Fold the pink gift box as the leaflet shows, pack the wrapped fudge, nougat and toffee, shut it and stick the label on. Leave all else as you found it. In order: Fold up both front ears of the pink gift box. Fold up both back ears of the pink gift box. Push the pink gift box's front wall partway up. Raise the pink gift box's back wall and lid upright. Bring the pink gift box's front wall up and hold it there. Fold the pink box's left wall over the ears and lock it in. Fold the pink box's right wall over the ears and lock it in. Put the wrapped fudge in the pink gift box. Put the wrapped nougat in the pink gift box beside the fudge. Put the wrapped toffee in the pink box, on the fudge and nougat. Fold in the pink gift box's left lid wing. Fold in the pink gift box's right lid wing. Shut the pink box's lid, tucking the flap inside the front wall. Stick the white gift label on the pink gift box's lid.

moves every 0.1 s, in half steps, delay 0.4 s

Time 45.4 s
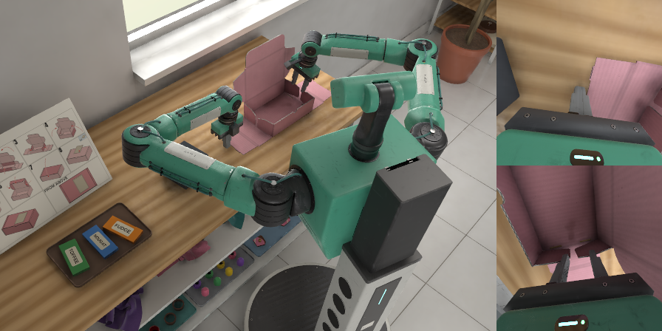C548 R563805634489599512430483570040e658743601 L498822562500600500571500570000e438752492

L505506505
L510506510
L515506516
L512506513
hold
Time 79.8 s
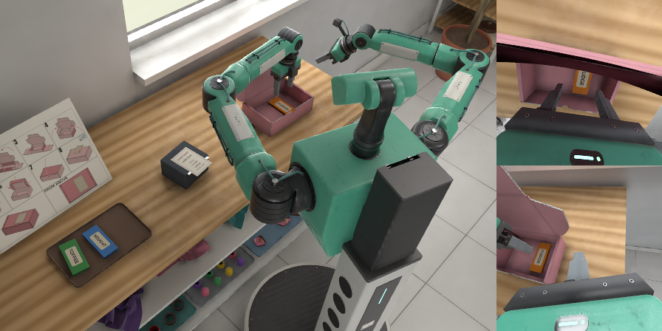C548 R580783649437571531544500590000e696741586 L548798615500600500572499570064e490745541

L409500402e406506416
L409496402e415502412
L409492402
L411484401
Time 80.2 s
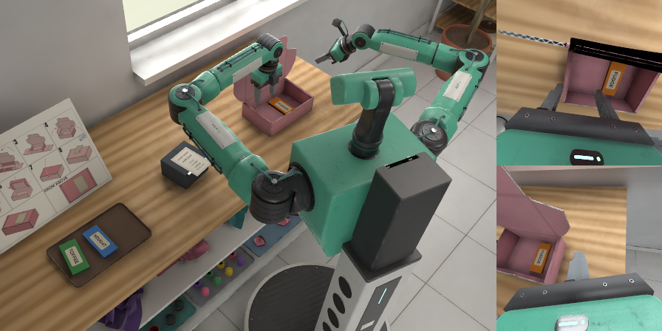C548 R580783649437571531544500590000e696741586 L528793595501600501572499570064e467744528

L414476399
L414472399498498502500
L413472401e449494386
Re495504503 L414474399498498500500e455492378
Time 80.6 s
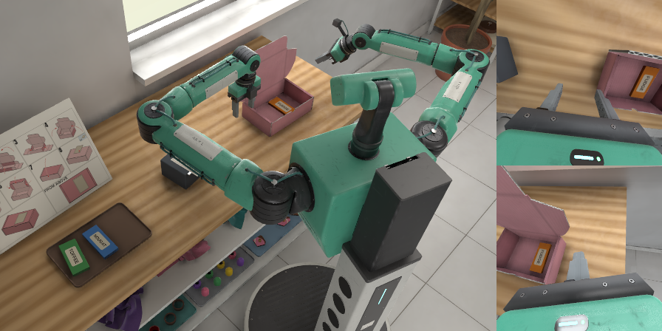C548 R580783649437571531544500590000e697741586 L509791574501600501572499570064e448744508

L414478399
L414482399
L414488399
L414494399498498502500
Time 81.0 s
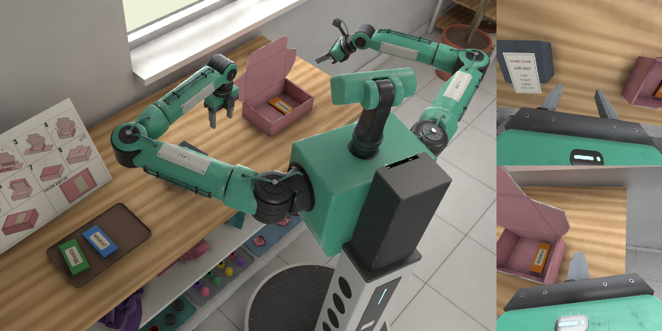C548 R580783649437571531544500590000e697741586 L490785553500600501571499570064e435743483

L414498399
L412500397
L412500397
L414500399
